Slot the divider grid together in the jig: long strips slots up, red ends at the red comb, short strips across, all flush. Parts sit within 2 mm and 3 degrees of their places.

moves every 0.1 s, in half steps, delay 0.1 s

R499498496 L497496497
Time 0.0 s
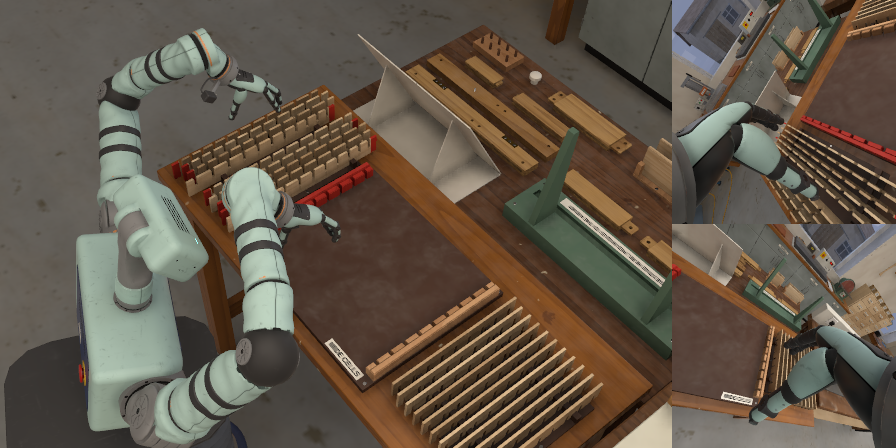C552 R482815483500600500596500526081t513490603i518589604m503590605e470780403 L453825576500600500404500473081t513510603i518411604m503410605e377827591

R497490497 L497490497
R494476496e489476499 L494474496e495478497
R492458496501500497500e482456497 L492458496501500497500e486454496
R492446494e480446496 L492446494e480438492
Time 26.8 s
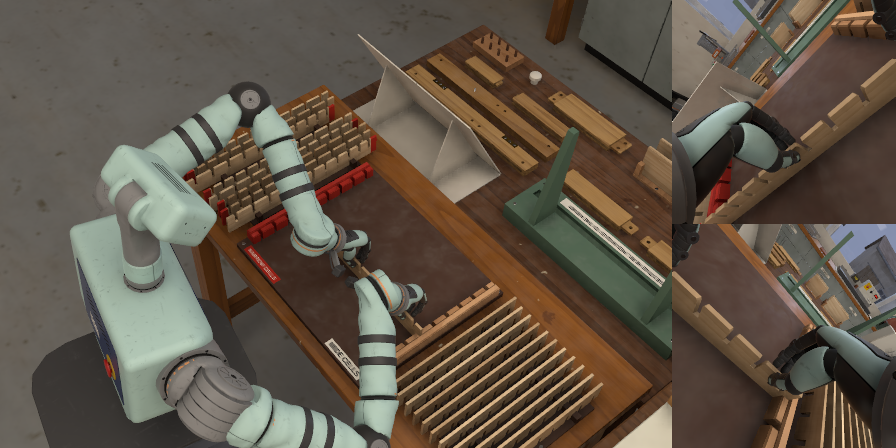C552 R532884488501600500580499560010t513529605i518551605m503551605e508866404 L507884522506600502423506436009t512473605i517451606m503450605e451802558

R511432509t500495500i500504500m500504500 L481462525498490501500m500499500
R518426515i500504500 L471470545498482501500t501500500i501499500
R524424522 L463482565500474500500
R526428523499500503500e519458540 L454492578501466502500
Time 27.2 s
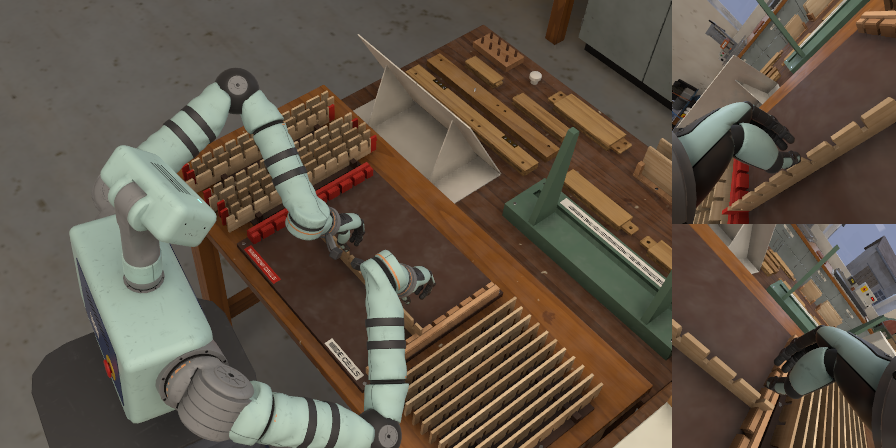C552 R535872490501600501580499560017t512525605i518554605m503554605e512859408 L504878528506600502428505431012t512473605i517449606m503449605e446796562

R520446517 L449496582499464503500
R511468509 L449496582499464503500
R505484503 L450496584501464502500
L448498585501464502500
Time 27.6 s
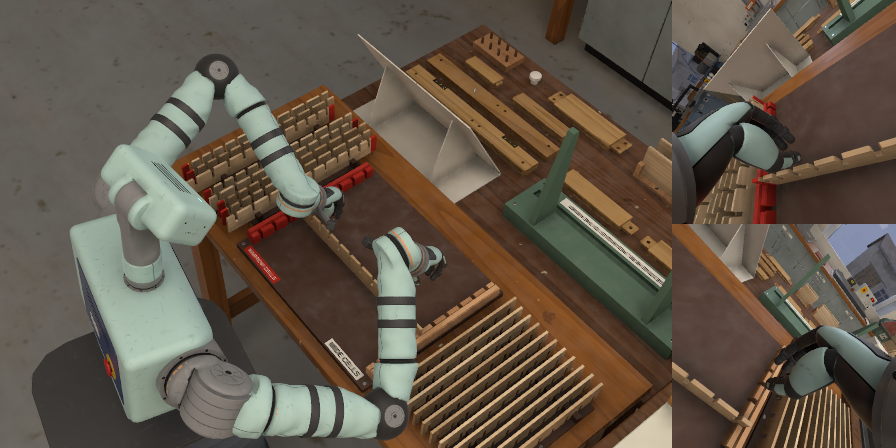C552 R540861494499600500580501560019t512524605i518555605m503555605e515851414 L494877546505600502448504415012t513473605i518449606m503449605e435794570

L449498582498464501500
L450496584498464501500
R497496499 L450496584501464502500
L449496582501464502500
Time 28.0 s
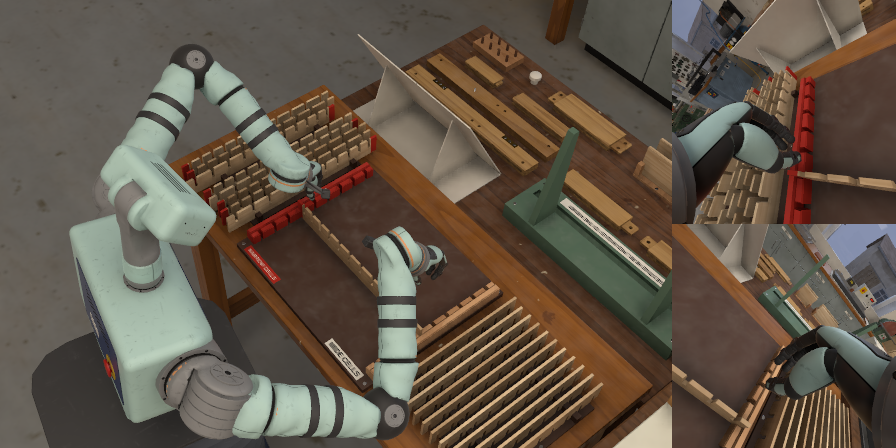C552 R540860494500600500580500560019t512524605i518555605m503555605e516851414 L483877564504600501473502404012t513473605i518449606m503449605e423794577

L449496582501464502500
L452496583501466502500
L451496581499466503500
L449496582500464500500
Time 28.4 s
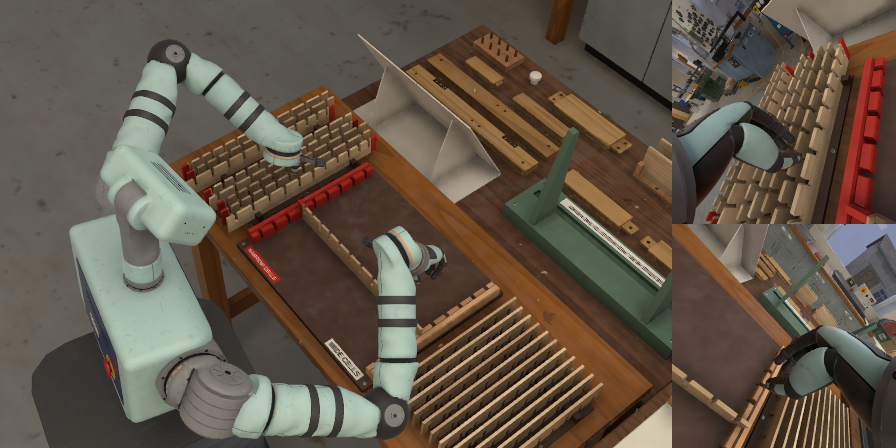C552 R540860494500600500580500560019t512524605i518555605m503555605e516851414 L471877586502600501503501400012t513473605i518449606m503449605e411794581

L449496582500464500500
L451496581501464502500
L451496581501464502500
L449496582500466500500
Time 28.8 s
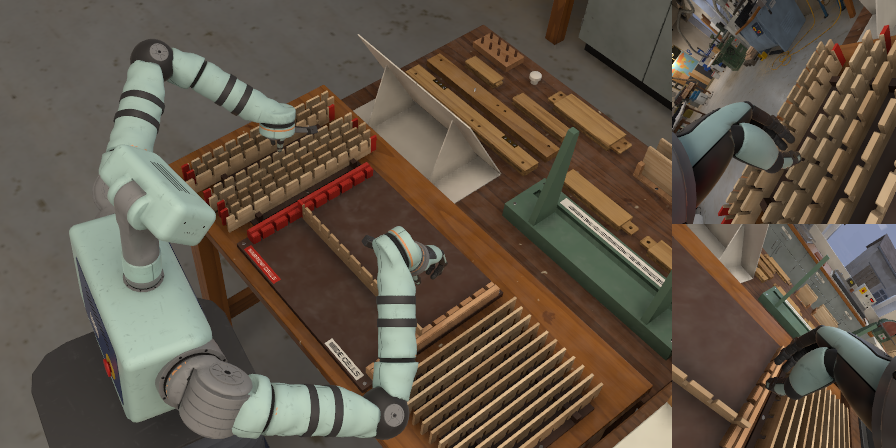C552 R540860494500600500580500560019t512524605i518555605m503555605e516851414 L460877604501600501530500405012t513473605i518449606m503449605e402796583

L451496581500466500500
L454498576501466502500
L461506561501474502500
L472516543500480500500
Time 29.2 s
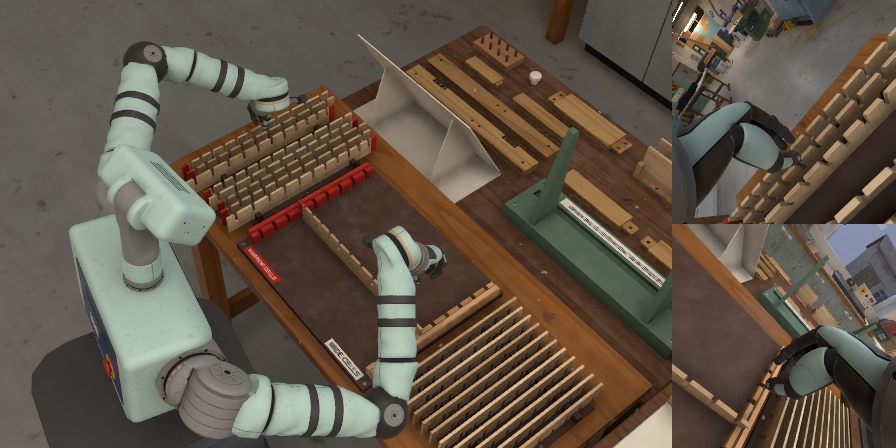C552 R540860494500600500580500560019t512524605i518555605m503555605e516851414 L451877620500600500551499414012t513473605i518449606m503449605e398798584

L485518524
L494516508503496501500
L497508499
hold
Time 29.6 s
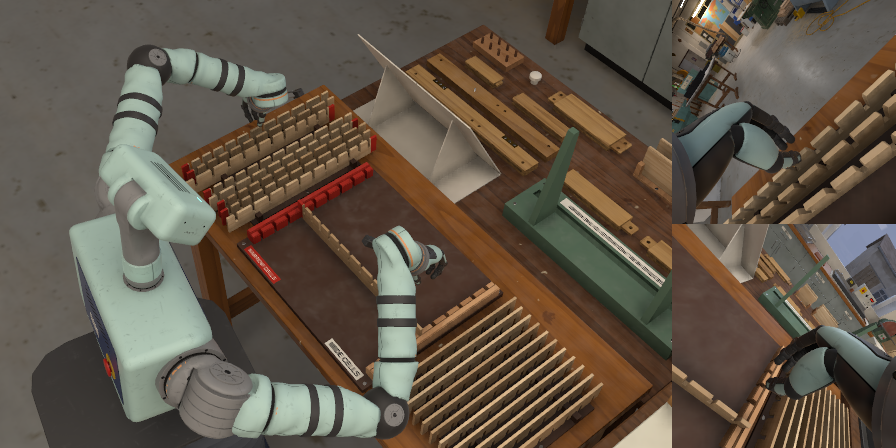C552 R540860494500600500580500560019t512524605i518555605m503555605e516851414 L447882627500600500560500420012t513473605i518449606m503449605e399801585

hold
hold
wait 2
R501498496 L501494497
hold
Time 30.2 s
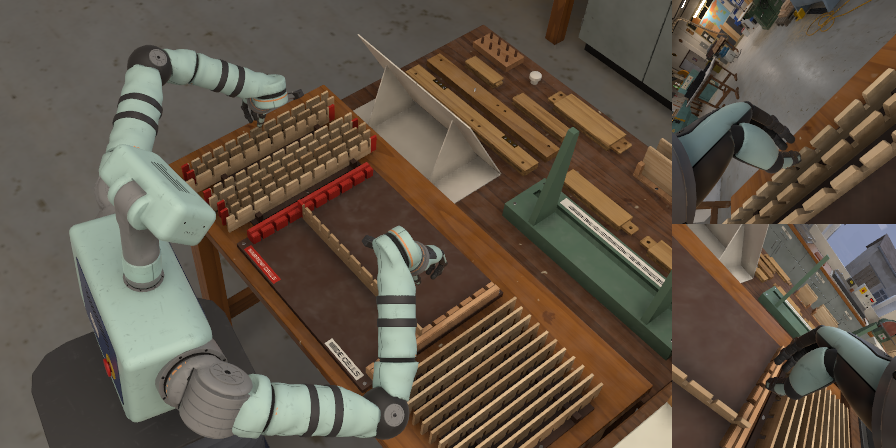C552 R540860494500600500580500560019t512524605i518555605m503555605e516851414 L447882627500600500560500420012t513473605i518449606m503449605e399801585

L501496496
hold
hold
L499510496
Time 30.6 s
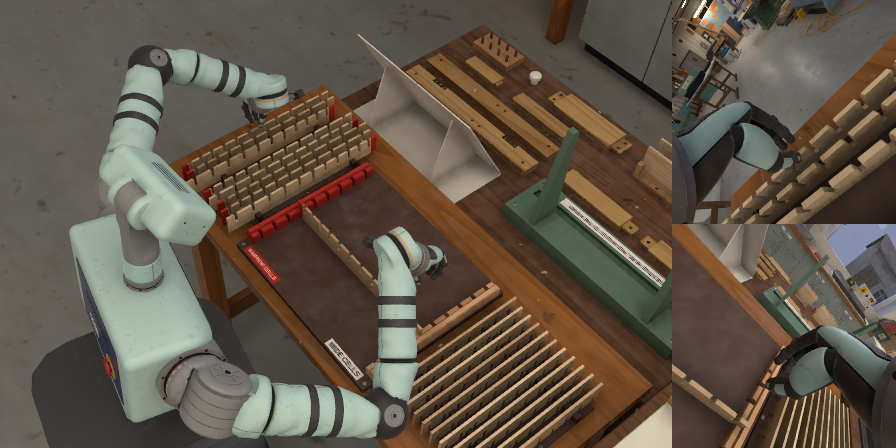C552 R540860494500600500580500560019t512524605i518555605m503555605e516851414 L447882627500600500560500420012t513473605i518449606m503449605e399801585

L499522496
L499524496
L499520496t500497500i500504500m500503500
L499512496t500495500i500506500m500505500
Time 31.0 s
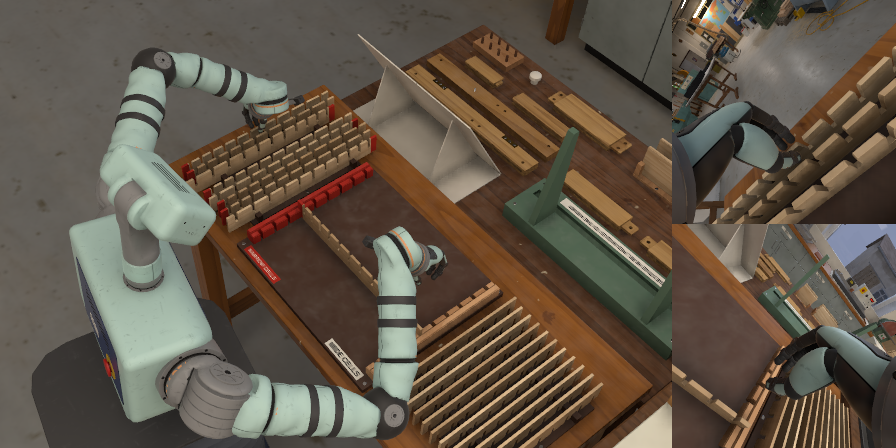C552 R540860494500600500580500560019t512524605i518555605m503555605e516851414 L447887627500600500559500420012t513473605i518449606m503449605e401803585

L497504497499498498500t500495500i500506500m500505500
L499500498t500495500i500507500m500505500
L499498498t500500499i500502499m500505500
Lt500496498i499504498m500501499
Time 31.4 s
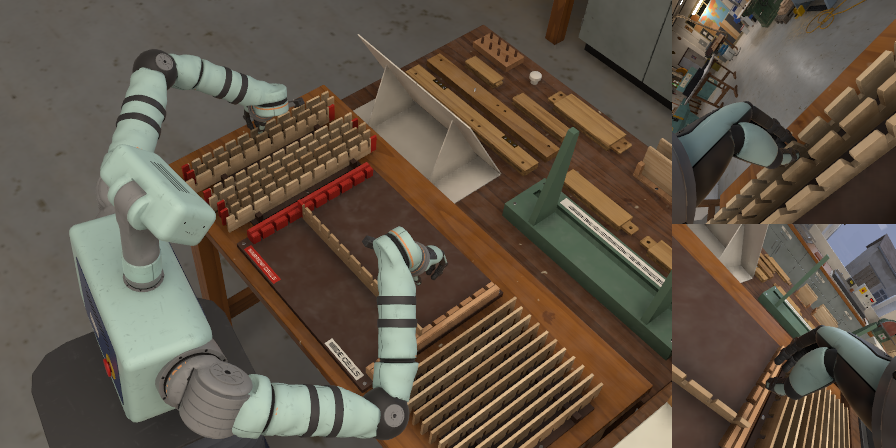C552 R540860494500600500580500560019t512524605i518555605m503555605e516851414 L447888627501600499560499420003t513470605i518454606m503454606e401804585

Lt501491497i499505498m501501499
Lt501487496i499507497m501502498
L499494496i499508497
L499484496
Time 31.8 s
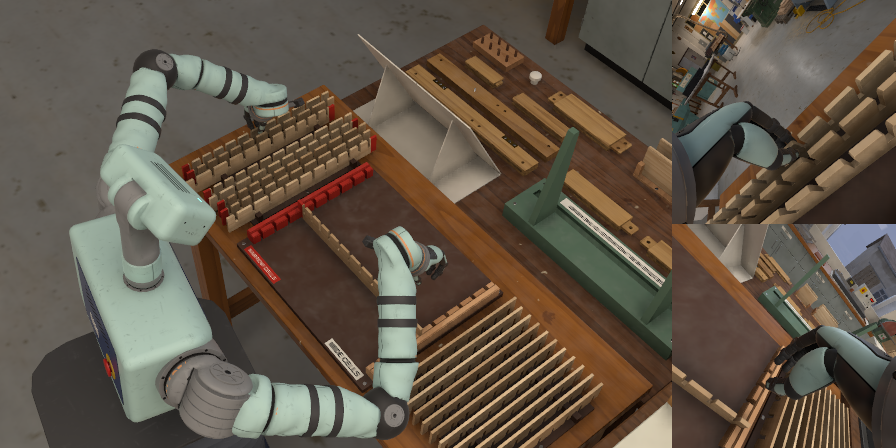C552 R540860494500600500580500560019t512524605i518555605m503555605e516851414 L447889627500600499560499420002t513469604i518455606m504454605e401805585

L499468498m500503498
L499448498
L499434496i500508497
L499428496
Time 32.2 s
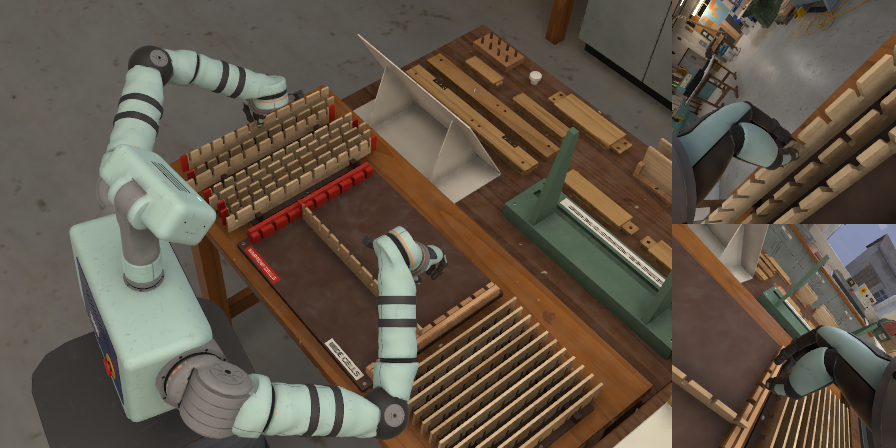C552 R540860494500600500580500560019t512524605i518555605m503555605e516851414 L447883627501600499560499420002t513469604i517455606m504454605e399802585

L499432496
L497446499
L499462498
L499480498
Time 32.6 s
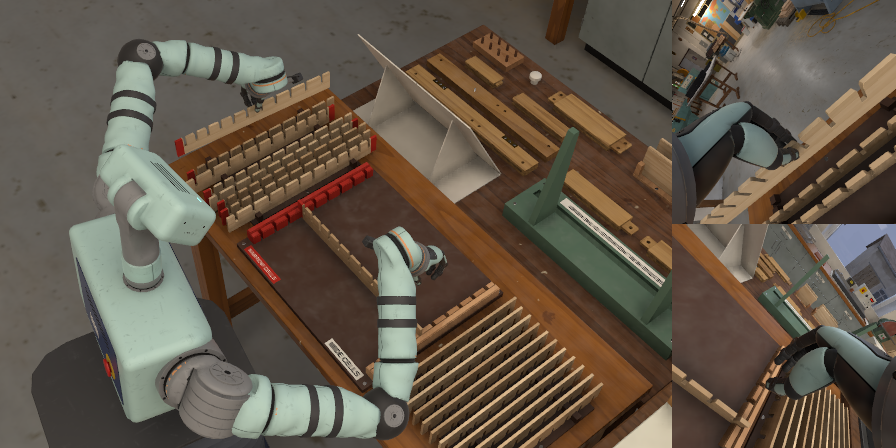C552 R540860494500600500580500560019t512524605i518555605m503555605e516851414 L447868627501600499560499420002t512469604i518455606m504454605e395796584

L499492496
hold
hold
L508494485502506499500
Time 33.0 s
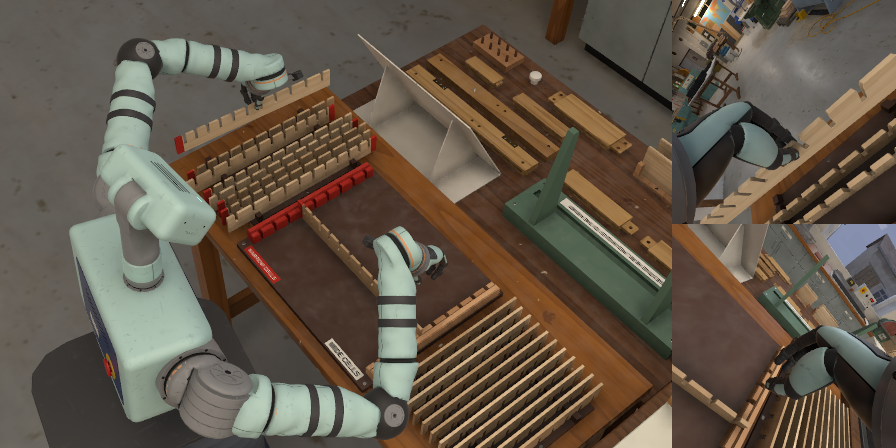C552 R540860494500600500580500560019t512524605i518555605m503555605e516851414 L447867627500600499560499420002t512469604i518455606m504454605e395796584

R498496494 L521492468502514499500
L535490446500522500500
L548490429500530500500
L554490421500534500500
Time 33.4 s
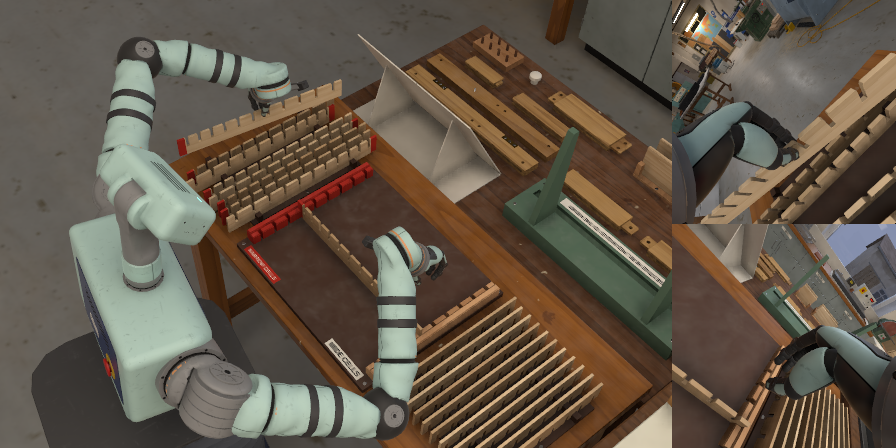C552 R540860494500600500580500560019t512524605i518555605m503555605e516851414 L453866619501600500549500413002t512469604i518455606m504454605e395795583

L555488419500536500500
L555488419499536498500
L555490419497536499500
L555488419498536501500
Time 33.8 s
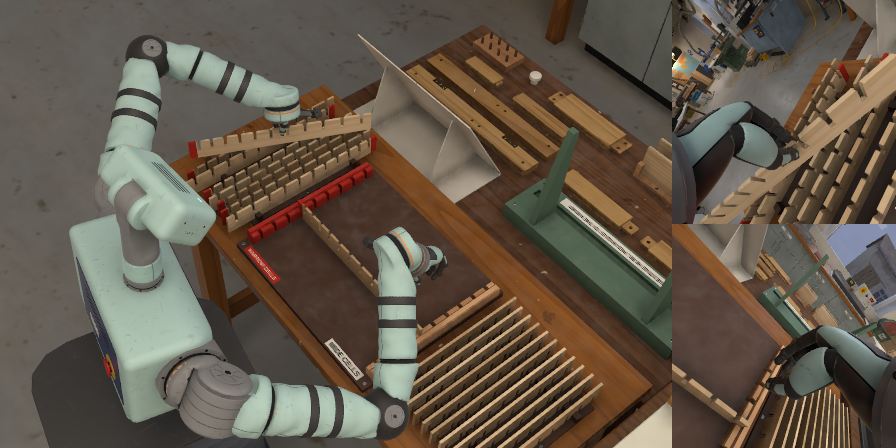C552 R540860494500600500580500560019t512524605i518555605m503555605e516851414 L465865601501600500524500403002t512469604i518455606m504454605e400793582

L555488419500536500500e544484487
L555490419499536498500
L555490419499536498500
L553494419497536499500t503489496
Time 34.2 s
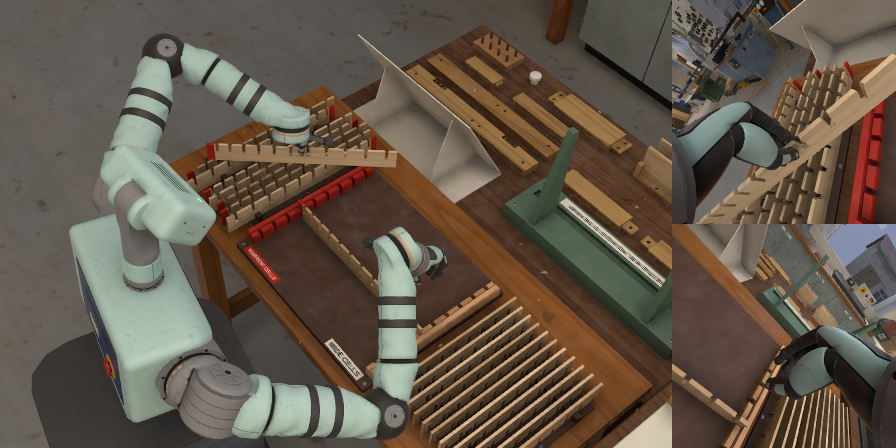C552 R540860494500600500580500560019t512524605i518555605m503555605e516851414 L478863584501600500496500400002t512469604i518455606m504454605e409790580

L553498419497536499500
L553500417499534498500
L553502417499534498500
L553502417499536498500
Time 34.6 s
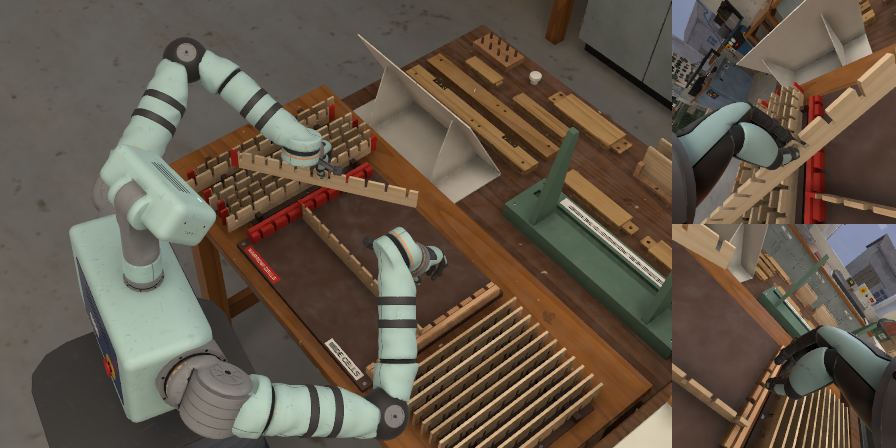C552 R540860494500600500580500560019t512524605i518555605m503555605e516851414 L490864566501600499470500405002t513468604i518455606m504454605e420789576

L551504418499536498500
L551504418499536498500
L551502418499536498500
R497498499 L551502418499536498500
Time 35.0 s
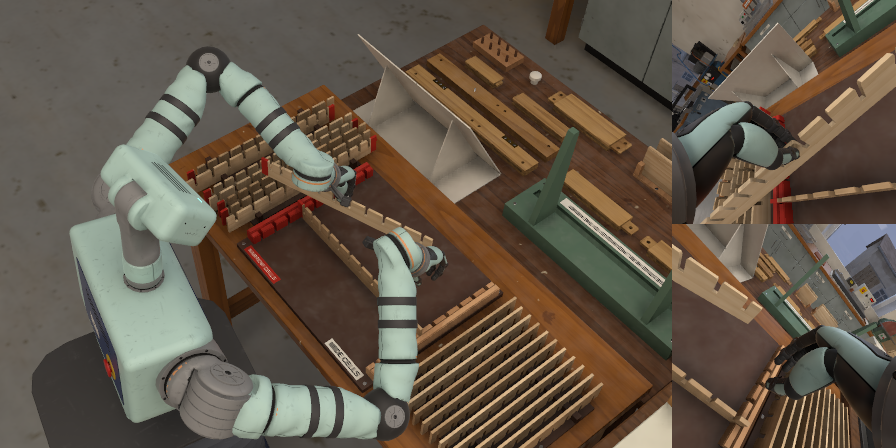C552 R540860494500600500580500560019t512524605i518555605m503555605e516851414 L502865548501600499445500416002t513468604i518455606m504454605e432790570

R497502499 L550504420499536498500
R497510499 L546508428499532498500
R497520499 L537516441497526499500
R496528499 L522528465497516499500
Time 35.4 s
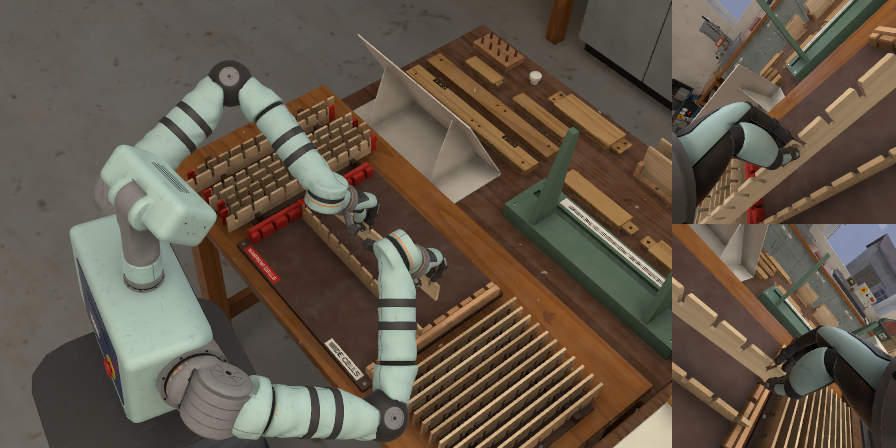C552 R540862494500600500580500560019t512524605i518555605m503555605e515852414 L512868531501600499426500433002t513468604i518455606m504454605e443792563

R496532499 L510538484499508498500
R496526499 L501534496
R497516499 L498522501
R497506499 L496510501
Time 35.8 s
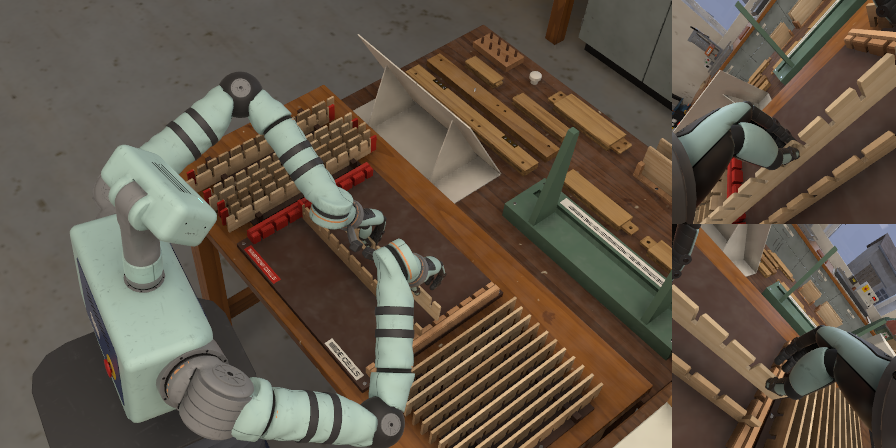C552 R540869494500600500580500560019t512524605i518555605m503555605e514856412 L515875528501600498422500437002t513468604i518455606m504454605e447798561

Lt501490497
hold
hold
hold
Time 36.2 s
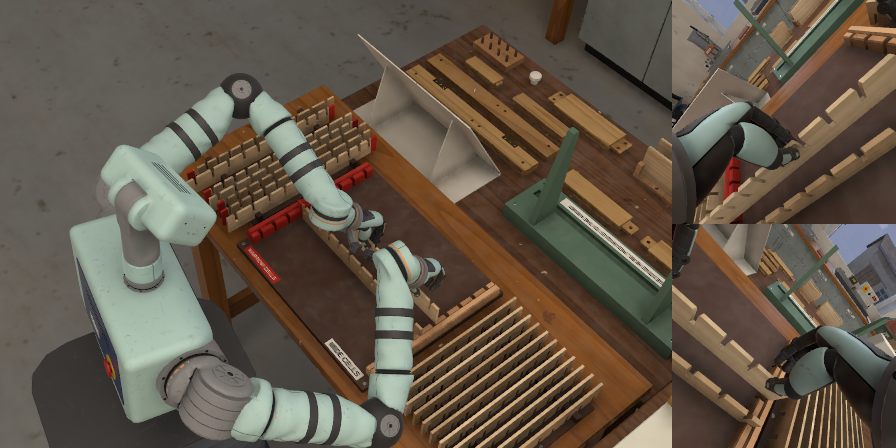C552 R540870494500600500580500560019t512524605i518555605m503555605e513856412 L515876528502600498422500437002t513469604i518455606m504454605e448799561

hold
R496496501 L498496501
hold
L496498501
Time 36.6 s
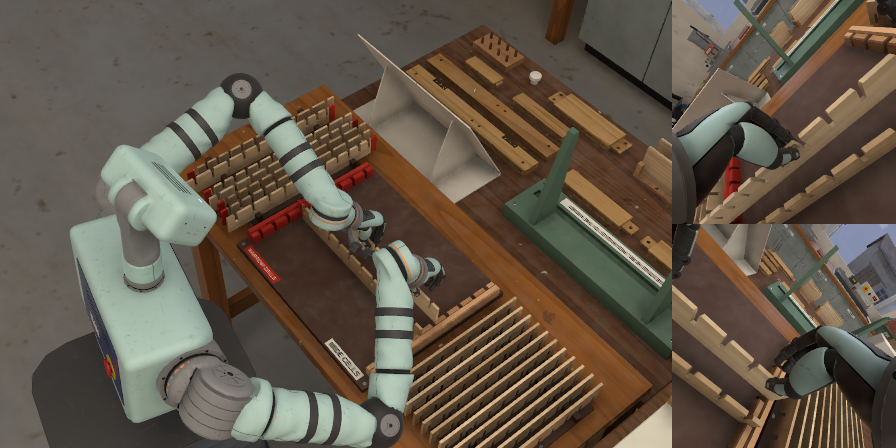C552 R540870494500600500580500560019t512524605i518555605m503555605e513856412 L515876528502600498422500437002t513468604i518455606m504454605e448799561

hold
hold
R498506501501500497500 L498498501500502500500
R500516500 L498500501499502498500
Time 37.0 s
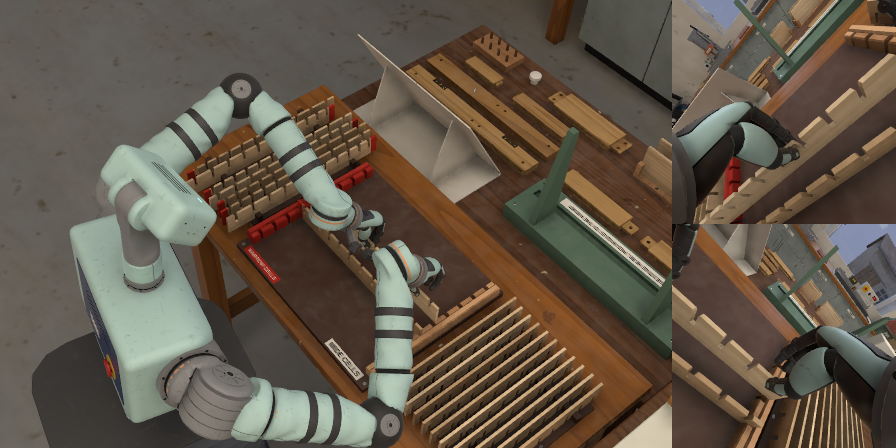C552 R540870494500600500580500560019t512524605i518555605m503555605e513856412 L515877528502600498422500437002t513468604i518455606m504454605e447799561

R500526500 L498502501499502498500
R497532499t500504500i500497500m500497500 L497500499501502497500
R497524499t500506500i500495500m500495500 L497498499
R497510499t500506500i500495500m500495500
